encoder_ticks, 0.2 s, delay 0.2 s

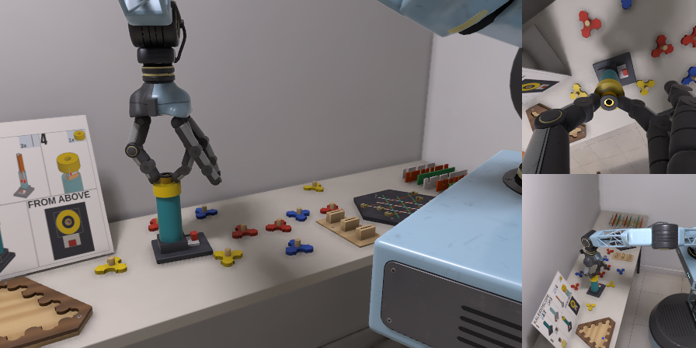R joints -44 58 -66 102 60 64 97, 730 16 175, 0 1 -100, -76 -65 -1, 21, tips 0 -24 176, 30 94 177, 0 21 178, -30 102 174. Torso joints 483. Camera 39 507 424, 64 -71 -30, -75 -66 -2
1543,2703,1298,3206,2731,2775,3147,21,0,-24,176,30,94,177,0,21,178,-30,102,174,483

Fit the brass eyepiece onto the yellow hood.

1543,2706,1297,3207,2734,2775,3158,23,0,-25,176,30,94,176,0,22,178,-30,102,174,485
